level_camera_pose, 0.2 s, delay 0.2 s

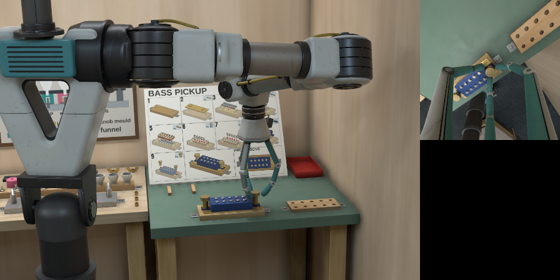R 102 598 1606, 1 100 0, 46 0 -89, 32, tips 0 -23 200, 19 11 199, -20 11 200. Base. Camera 653, -1 27 96, 100 3 0
R525650652501600500546500411032t500500500i500500500m500500500 B500500500

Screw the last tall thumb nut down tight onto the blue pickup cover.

R525650652501600500546500411006t500512500i491495500m510495500
